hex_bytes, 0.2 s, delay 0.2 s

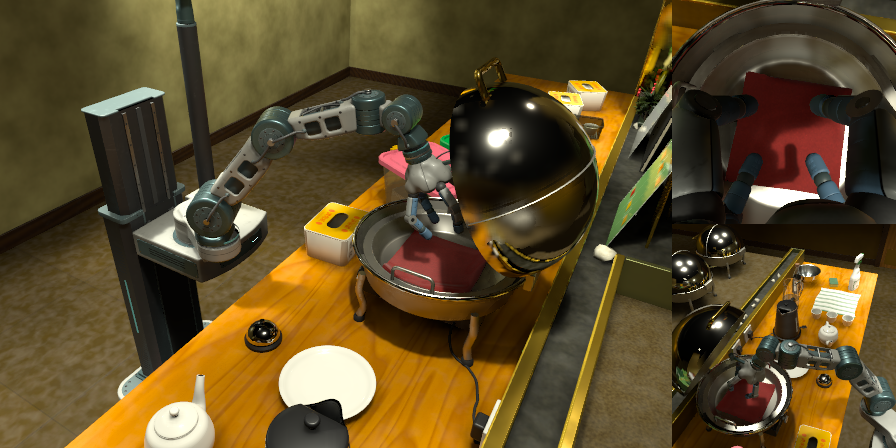R 252 646 1038, 42 89 -17, -85 32 -42, 82, tips 0 -50 157, 50 0 158, 0 50 158, -50 0 158. Camera 886, 1 53 85, 100 -1 0

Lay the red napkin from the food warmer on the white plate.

7F87FF8E17E17ED8047D3800800800800800800800800800800800800
